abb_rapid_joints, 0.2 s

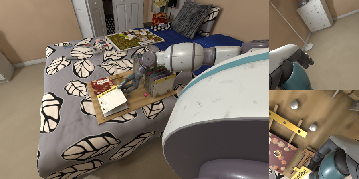R joints -25 72 40 112 109 -52 120, 545 -492 775, 57 79 -24, -16 -18 -97, 1, tips 21 47 153, 33 68 155, 9 69 154. L joints 91 44 -23 104 50 -104 27, 789 338 1074, 0 0 -100, -100 0 0, 119, tips 22 14 152, 30 -130 154, 6 -130 154. Torso joints 346. Base. Head -60 45. Camera 202 -71 1298, 35 -61 -71, -87 -50 0
T_ROB_R: MoveAbsJ [-25.5,72.3,40.1,111.8,108.7,-51.5,120.4], vmax, fine, tool0;
T_ROB_R: g_MoveTo 1.3;
T_ROB_R: Set_thumb [20.7,47.1,153.3];
T_ROB_R: Set_index [33.5,68.4,154.5];
T_ROB_R: Set_middle [8.8,69.4,154.4];
T_ROB_L: MoveAbsJ [91.1,44.2,-23.1,104.4,49.6,-103.9,27.4], vmax, fine, tool0;
T_ROB_L: g_MoveTo 119.0;
T_ROB_L: Set_thumb [21.5,13.7,151.9];
T_ROB_L: Set_index [29.9,-129.6,153.6];
T_ROB_L: Set_middle [5.8,-130.1,154.5];
Set_torso [345.6];
Set_base [0.0,0.0,0.0];
Set_head [-60.1,44.9];

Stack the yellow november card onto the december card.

T_ROB_R: g_MoveTo 2.5;
T_ROB_R: Set_thumb [20.7,46.1,153.3];
T_ROB_R: Set_index [33.5,69.4,154.5];
T_ROB_R: Set_middle [8.8,70.3,154.4];
Set_base [-0.1,0.0,0.0];
Set_head [-59.9,45.0];
